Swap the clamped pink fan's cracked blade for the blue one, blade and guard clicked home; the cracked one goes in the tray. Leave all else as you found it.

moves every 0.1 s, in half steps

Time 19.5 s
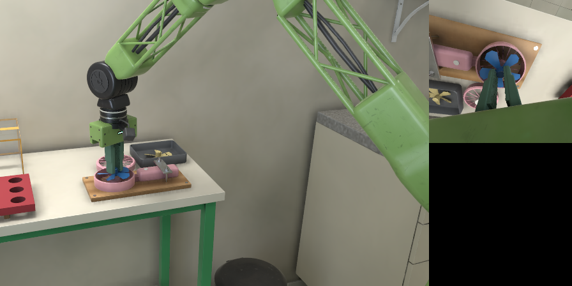C521 R440630523500600500438500422014e519494478

R500514500
R500514500
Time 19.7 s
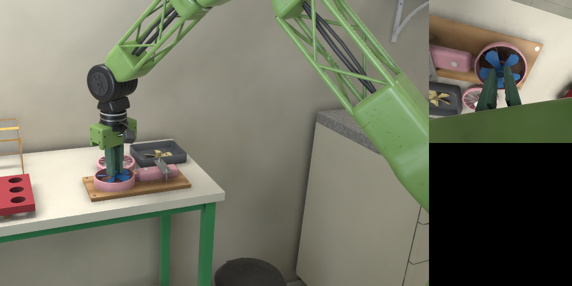C521 R440631523500600500438500422014e519495478

R500514500
R500516500
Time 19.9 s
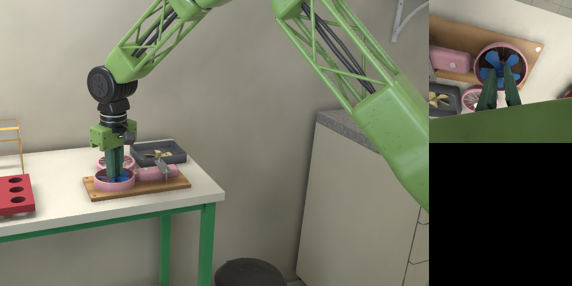C521 R440632523500600500438500422014e518495479

R500522500
hold
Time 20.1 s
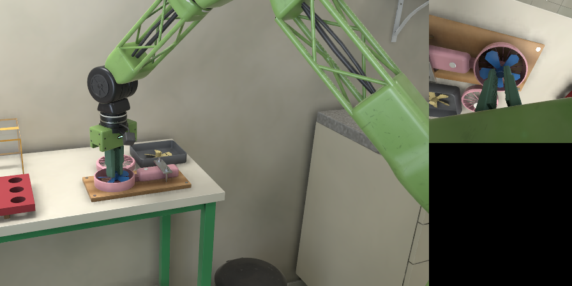C521 R440632523500600500438500422014e518495479

hold
R500514500
R500508500
R500502500
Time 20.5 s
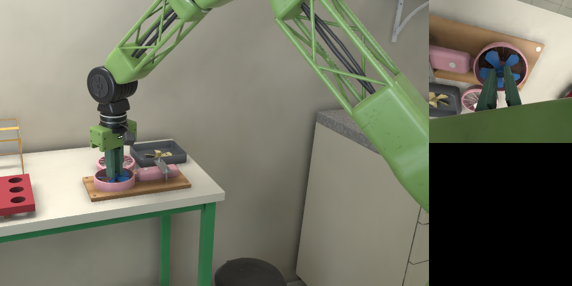C521 R440632523500600500438500422014e518495479

R500498500
R500496500
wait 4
R500498500
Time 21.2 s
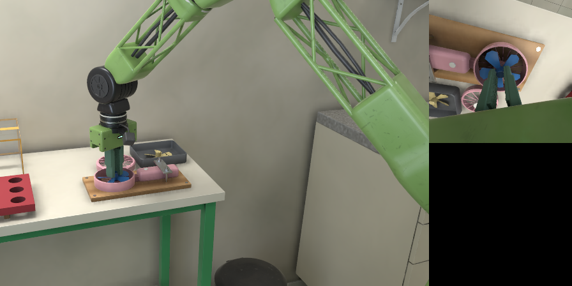C521 R440632523500600500438500422014e518495479

R500500500500500500510
hold
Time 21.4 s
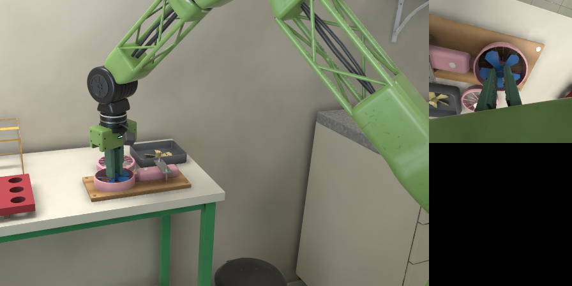C521 R440632523500600500438500421018e518495479

hold
hold
R500498500
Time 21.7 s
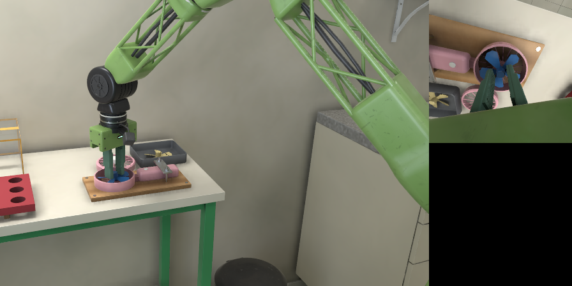C521 R440632523500600500438500422024e518495479

R500480500
R499462508
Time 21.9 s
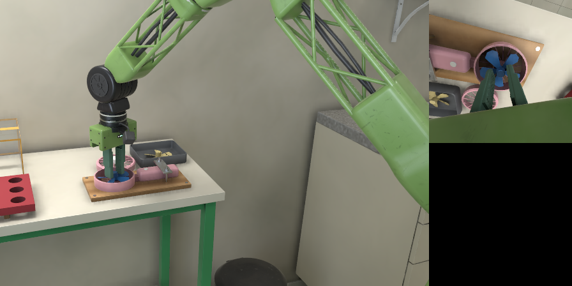C521 R440631523500600500438500422024e519495478

R494456536
R490466569500500500513
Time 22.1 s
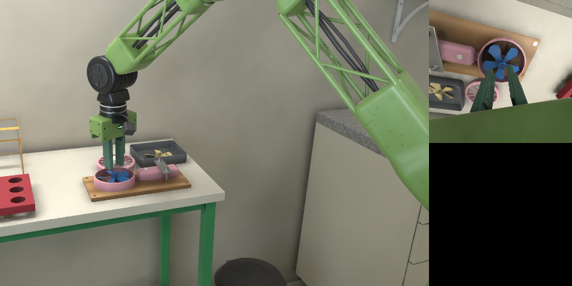C521 R440625526500600500438500421024e520494479

R485482591
R482494598
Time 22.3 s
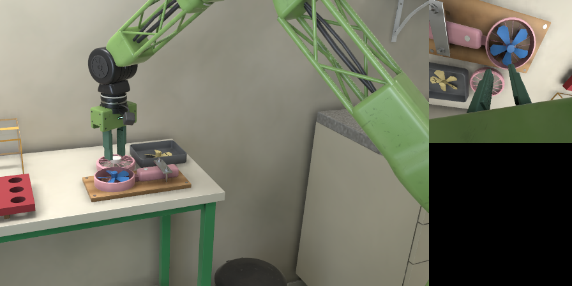C521 R438623536500600500438500421036e520496484

R483508597
R487518587
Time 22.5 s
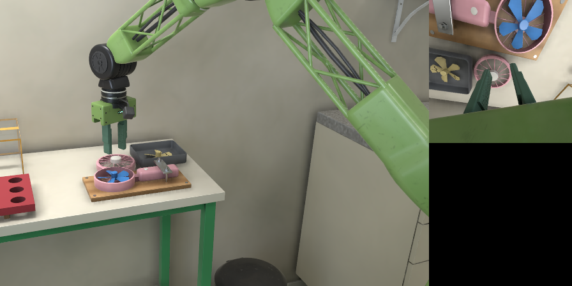C521 R436623546500600500438500421037e519501490

R491524559
R494528532
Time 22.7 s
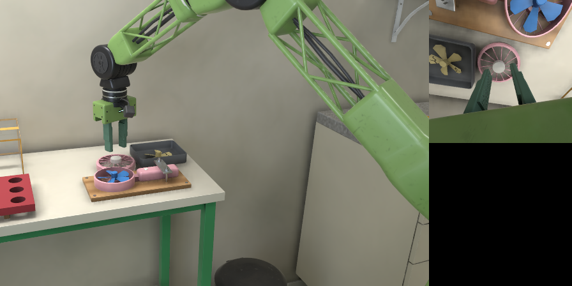C521 R435625552500600500438500422037e517506495

R496518511
hold
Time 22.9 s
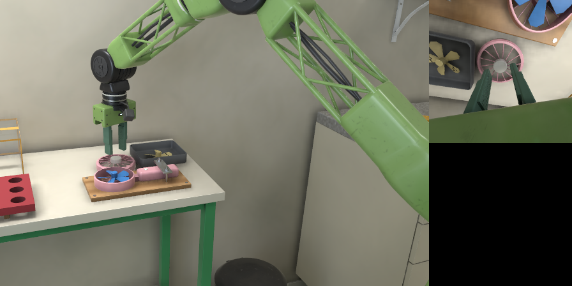C521 R435628555500600500438500421037e516508496

hold
hold
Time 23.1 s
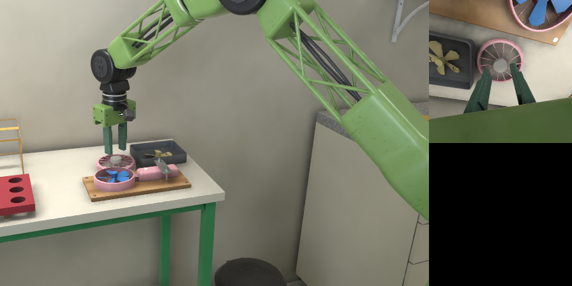C521 R435628555500600500438500421037e516508496

hold
R500514500
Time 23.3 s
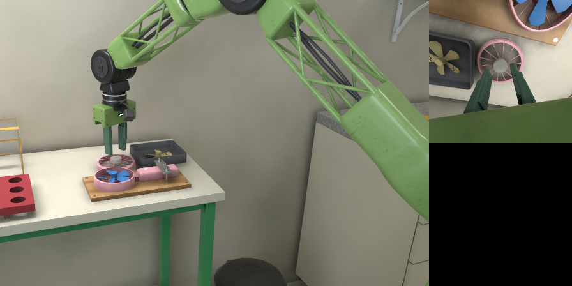C521 R435628555500600500438500421037e517508496

R500530500
R500534500
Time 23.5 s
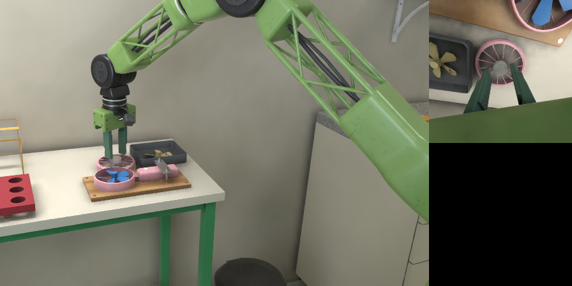C521 R435632555500600500438500421037e516509497

R502526501
R502514501
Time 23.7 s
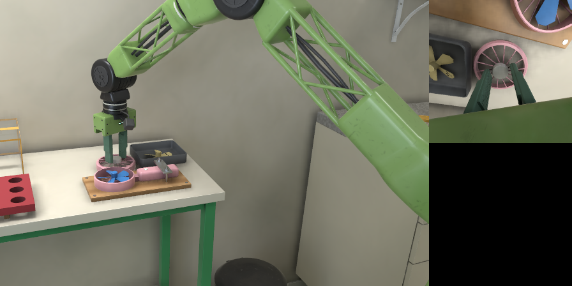C521 R435635555500600500438500422037e515510497

R500506500
hold
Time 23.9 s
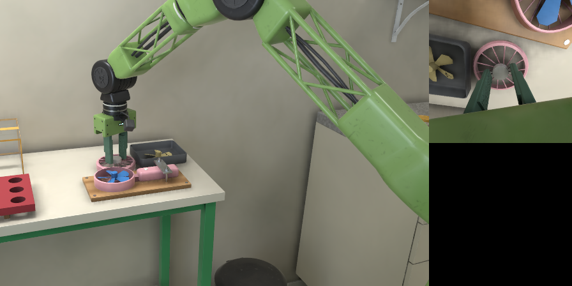C521 R435635555500600500438500421037e515510498

R500500500500500500462
hold
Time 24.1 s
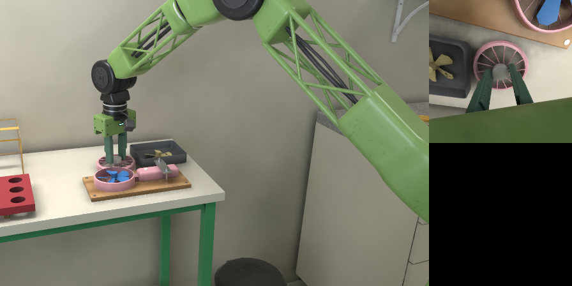C521 R435635555500600500438500421029e515510498

hold
hold
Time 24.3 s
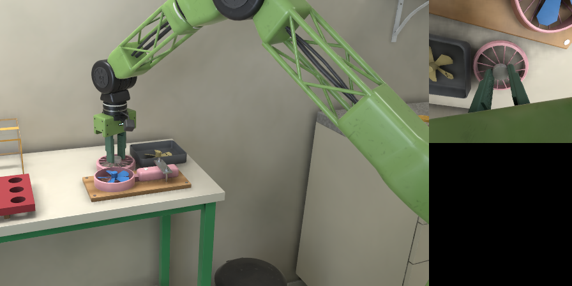C521 R435635555500600500438500421028e515510498

hold
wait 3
R500482500
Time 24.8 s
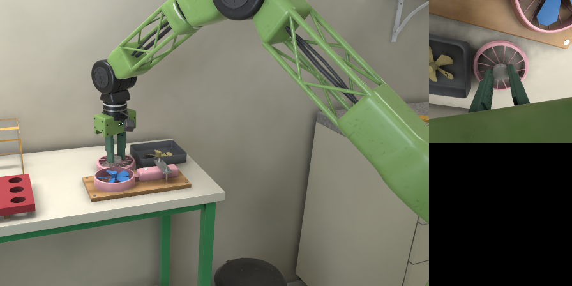C521 R435635555500600500438500421028e515510498

R501462498
R503438486
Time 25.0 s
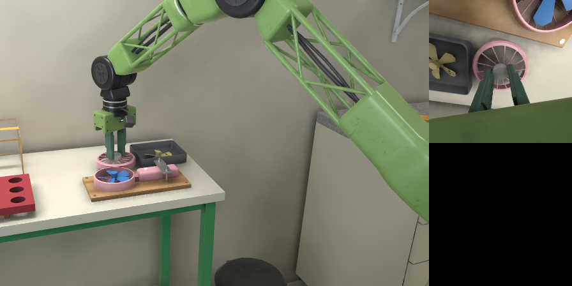C521 R435631555500600500438500421028e516508497

R505430472
R509436445
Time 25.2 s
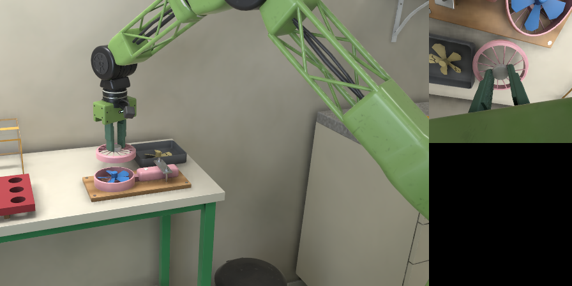C521 R436623552500600500438500422028e518504493

R512456423
R513478408
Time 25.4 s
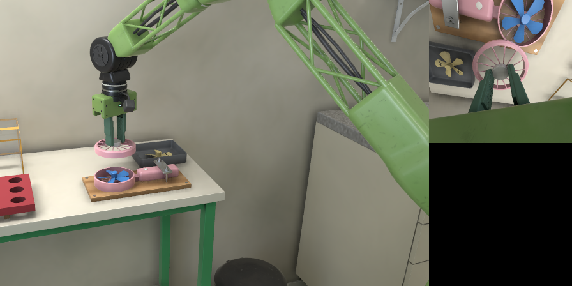C521 R437618544499600501438500421028e521498488

R516494405
R514512411
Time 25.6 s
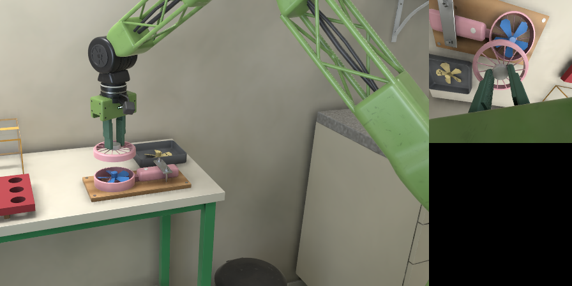C521 R438618534499600501438500421028e522493482

R512522427
R507532455
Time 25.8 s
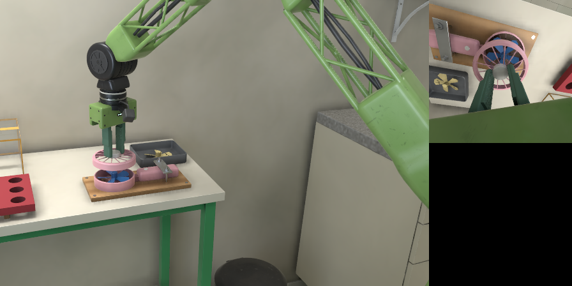C521 R440620525500600501438500421028e522491477

R503530482
R500518496
